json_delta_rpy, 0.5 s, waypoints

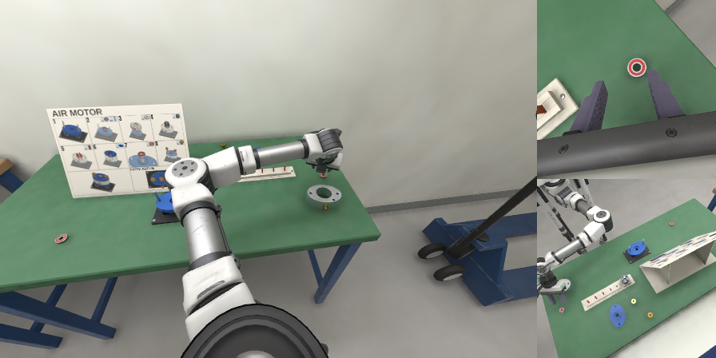R 781 -305 71, 50 -28 -82, -48 -88 0, 48. Camera 252 -13 545, 72 -12 -69, -16 -99 0

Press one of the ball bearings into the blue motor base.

{"arm": {"position": {"x": 13.0, "y": -2.9, "z": -11.6}, "rotation": {"roll": -0.2, "pitch": -0.7, "yaw": -0.1}}}
